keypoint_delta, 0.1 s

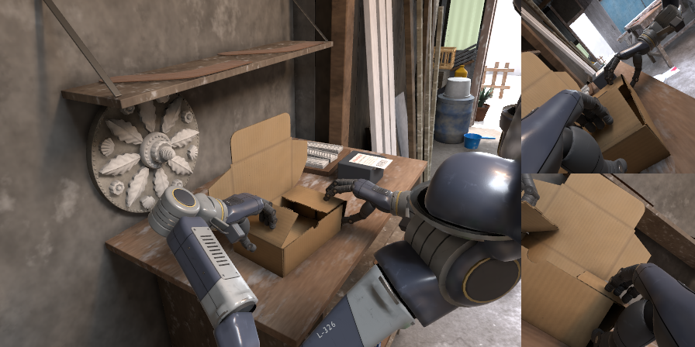R 170 501 826, -65 67 35, -53 -74 41, 56, tips 14 18 124, 22 87 125, 4 91 125, -13 86 121, -28 80 109. L -24 458 670, 28 91 31, -62 42 -67, 50, tips 15 -13 124, 21 -77 125, 4 -79 125, -12 -81 122, -28 -83 109. Base. Camera 559, -2 42 91, 100 6 0

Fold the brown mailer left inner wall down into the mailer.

R495511507499494503513520492t502504500i499491500m500492501r501498500l500500500 L523519532476503473489517480t500500500i501494501m500497501r500500500l500500500 B500500500
